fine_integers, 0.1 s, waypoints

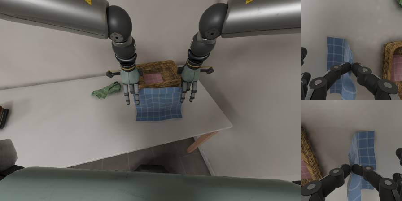R 530 -149 220, 12 2 -99, -99 -11 -12, 0, tips 0 -10 144, 23 77 145, 0 7 145, -23 77 145. L 506 110 219, 12 2 -99, 99 10 12, 0, tips 0 8 146, 23 -78 145, 0 -8 148, -23 -78 145. Base. Camera 130 3 613, 61 3 -79, 4 -100 0
52996,-14908,21979,-22715,20327,-1173,0,0,-1019,14387,2303,7739,14497,0,693,14483,-2303,7733,14508,50551,10965,21857,20494,22733,1476,0,0,823,14635,2303,-7802,14493,0,-789,14823,-2303,-7760,14502,0,0,0

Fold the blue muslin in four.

56047,-14789,18864,-22549,19853,-1716,0,0,-292,14086,2303,7773,14490,0,-523,13926,-2303,7833,14434,53608,11026,18824,20058,22542,2035,0,0,-573,13977,2303,-7975,14452,0,1384,13744,-2303,-7768,14495,64,-16,-1
